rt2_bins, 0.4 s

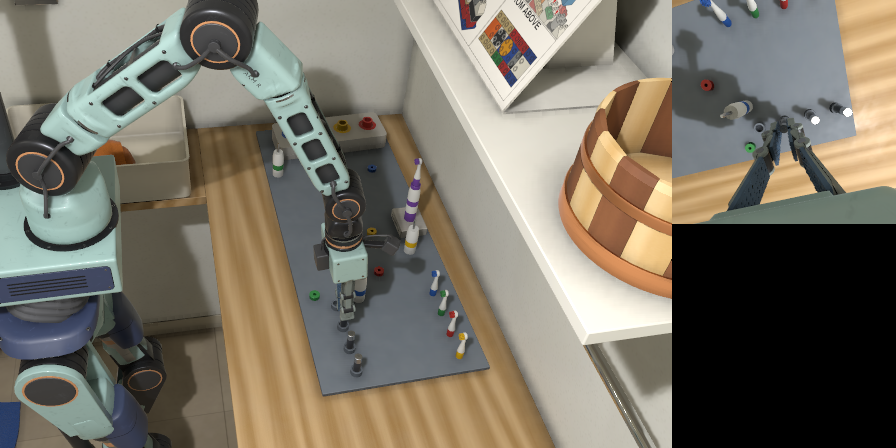R 485 -107 74, 9 0 -100, 1 -100 0, 13. Base. Camera 204 -951 1132, 20 69 -69, 97 -22 6

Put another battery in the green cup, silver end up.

0 131 151 157 128 128 128 239 128 128 128
